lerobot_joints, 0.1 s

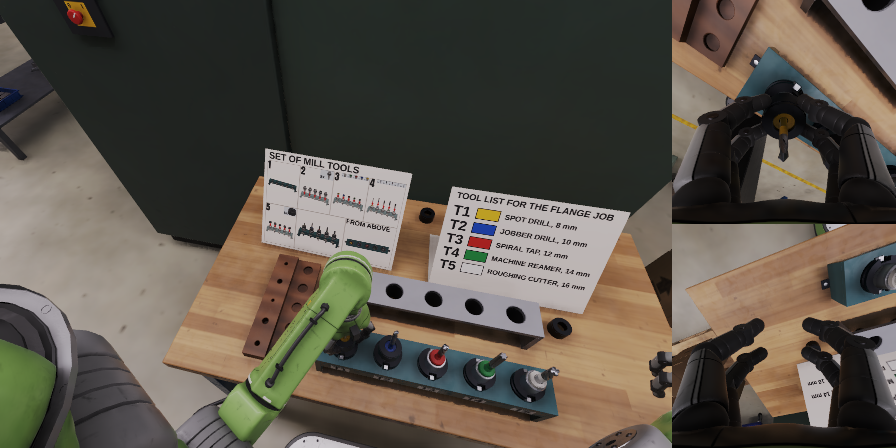R joints 52 -10 81 39 125 141 0, 354 -543 241, 0 1 -100, 28 96 0, 40, tips 19 -28 147, 18 28 147, -18 28 146, -18 -28 146. L joints -28 -29 50 91 60 -147 -145, 353 51 154, 0 0 -100, 60 -80 0, 26, tips 19 21 145, 18 -21 146, -18 -24 146, -18 25 146. Torso joints 827. Base. Camera 106 15 867, 60 13 -79, 21 -98 0
{"right_j1.pos": 51.8, "right_j2.pos": -10.1, "right_j3.pos": 80.8, "right_j4.pos": 38.7, "right_j5.pos": 125.2, "right_j6.pos": 141.3, "right_j7.pos": -0.1, "right_grip.pos": 32, "right_thumb_x.pos": 18.9, "right_thumb_y.pos": -28.2, "right_thumb_z.pos": 146.6, "right_index_x.pos": 18.4, "right_index_y.pos": 27.8, "right_index_z.pos": 146.7, "right_middle_x.pos": -18.4, "right_middle_y.pos": 28.2, "right_middle_z.pos": 146.3, "right_ring_x.pos": -18.4, "right_ring_y.pos": -28.2, "right_ring_z.pos": 146.3, "left_j1.pos": -28.0, "left_j2.pos": -29.1, "left_j3.pos": 50.1, "left_j4.pos": 91.3, "left_j5.pos": 59.8, "left_j6.pos": -147.2, "left_j7.pos": -145.5, "left_grip.pos": 21, "left_thumb_x.pos": 19.4, "left_thumb_y.pos": 20.6, "left_thumb_z.pos": 145.5, "left_index_x.pos": 18.4, "left_index_y.pos": -21.4, "left_index_z.pos": 145.6, "left_middle_x.pos": -18.4, "left_middle_y.pos": -24.0, "left_middle_z.pos": 145.8, "left_ring_x.pos": -18.4, "left_ring_y.pos": 25.1, "left_ring_z.pos": 146.1, "t1.pos": 827.3, "forward.pos": 0.0, "left.pos": 0.0, "turn_left.pos": 0.0}

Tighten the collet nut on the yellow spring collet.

{"right_j1.pos": 51.8, "right_j2.pos": -10.1, "right_j3.pos": 80.7, "right_j4.pos": 38.7, "right_j5.pos": 125.2, "right_j6.pos": 141.3, "right_j7.pos": -0.1, "right_grip.pos": 32, "right_thumb_x.pos": 18.5, "right_thumb_y.pos": -28.7, "right_thumb_z.pos": 146.1, "right_index_x.pos": 18.4, "right_index_y.pos": 27.7, "right_index_z.pos": 146.8, "right_middle_x.pos": -18.4, "right_middle_y.pos": 28.5, "right_middle_z.pos": 146.2, "right_ring_x.pos": -18.4, "right_ring_y.pos": -28.2, "right_ring_z.pos": 146.3, "left_j1.pos": -28.0, "left_j2.pos": -29.0, "left_j3.pos": 50.1, "left_j4.pos": 91.2, "left_j5.pos": 59.8, "left_j6.pos": -147.2, "left_j7.pos": -145.6, "left_grip.pos": 8, "left_thumb_x.pos": 18.2, "left_thumb_y.pos": 12.8, "left_thumb_z.pos": 143.6, "left_index_x.pos": 20.4, "left_index_y.pos": -8.3, "left_index_z.pos": 141.6, "left_middle_x.pos": -16.4, "left_middle_y.pos": -8.0, "left_middle_z.pos": 140.9, "left_ring_x.pos": -16.4, "left_ring_y.pos": 7.1, "left_ring_z.pos": 141.1, "t1.pos": 827.3, "forward.pos": 0.0, "left.pos": 0.0, "turn_left.pos": 0.0}
